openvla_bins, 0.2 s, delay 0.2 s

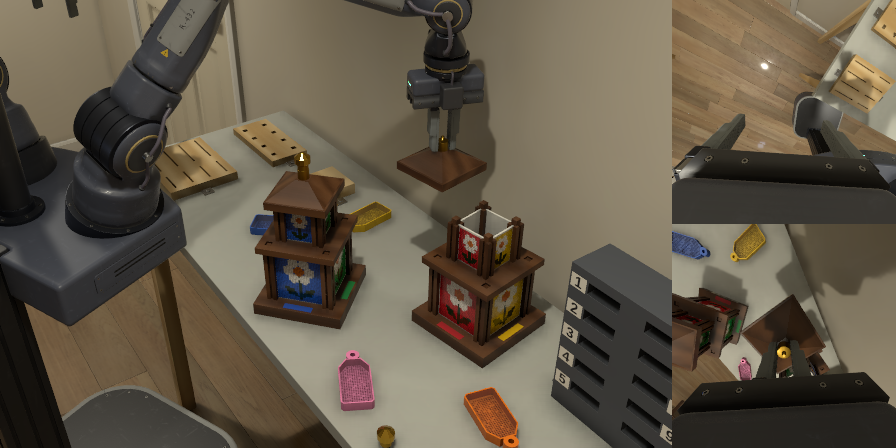R 172 -133 1284, 3 83 55, 98 -12 12, 18. L -615 -475 1740, 4 83 55, 82 29 -49, 110. Base. Camera 885, -4 -83 -56

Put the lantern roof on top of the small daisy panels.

143 141 94 128 128 127 19 128 128 128 128 128 128 255 128 128 128
